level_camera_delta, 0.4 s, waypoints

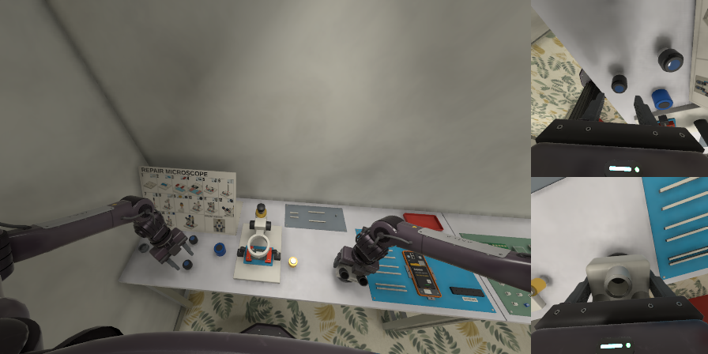R 311 760 227, 0 100 -1, 95 0 -32, 90. L -311 750 257, 28 94 -20, 57 0 82, 54. Base. Head 5 48. Camera 837, 0 74 67, 100 0 0

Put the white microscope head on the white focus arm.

R382417520501489500490 L499500499500500500500 B500500500
